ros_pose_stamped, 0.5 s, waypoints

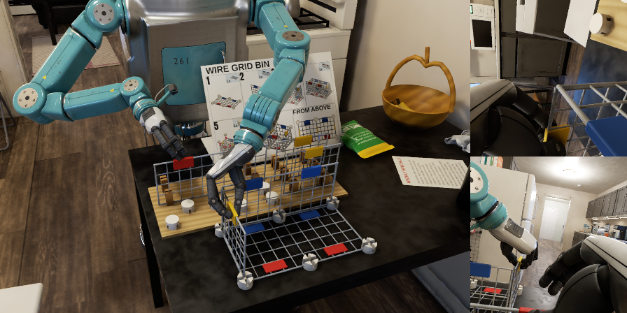R 497 -133 159, 56 46 -69, 83 -32 46, 30, tips 15 24 124, 21 69 125, 4 70 125. L 710 -82 128, 66 -3 -75, 5 100 0, 2, tips 15 -37 124, 21 -54 125, 4 -54 124. Camera 1319 -299 681, -79 29 -54, 34 94 0
right_pose: {position: {x: 0.4974, y: -0.1325, z: 0.1593}, orientation: {x: -0.711, y: -0.583, z: -0.392, w: 0.001}}
right_gripper: {position: 0.0301}
right_thumb: {thumb_x: 0.0149, thumb_y: 0.0242, thumb_z: 0.1241}
right_index: {index_x: 0.0210, index_y: 0.0691, index_z: 0.1251}
right_middle: {middle_x: 0.0045, middle_y: 0.0696, middle_z: 0.1249}
left_pose: {position: {x: 0.7099, y: -0.0816, z: 0.1278}, orientation: {x: 0.023, y: 0.936, z: -0.007, w: 0.350}}
left_gripper: {position: 0.0017}
left_thumb: {thumb_x: 0.0155, thumb_y: -0.0375, thumb_z: 0.1235}
left_index: {index_x: 0.0212, index_y: -0.0541, index_z: 0.1247}
left_middle: {middle_x: 0.0038, middle_y: -0.0542, middle_z: 0.1243}

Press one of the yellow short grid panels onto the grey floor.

right_pose: {position: {x: 0.4972, y: -0.1323, z: 0.1592}, orientation: {x: -0.711, y: -0.583, z: -0.392, w: 0.001}}
right_gripper: {position: 0.0295}
right_thumb: {thumb_x: 0.0151, thumb_y: 0.0241, thumb_z: 0.1237}
right_index: {index_x: 0.0211, index_y: 0.0690, index_z: 0.1250}
right_middle: {middle_x: 0.0040, middle_y: 0.0693, middle_z: 0.1249}
left_pose: {position: {x: 0.7080, y: -0.0803, z: 0.1557}, orientation: {x: 0.023, y: 0.938, z: -0.007, w: 0.346}}
left_gripper: {position: 0.0103}
left_thumb: {thumb_x: 0.0162, thumb_y: -0.0320, thumb_z: 0.1239}
left_index: {index_x: 0.0214, index_y: -0.0592, index_z: 0.1253}
left_middle: {middle_x: 0.0036, middle_y: -0.0590, middle_z: 0.1248}
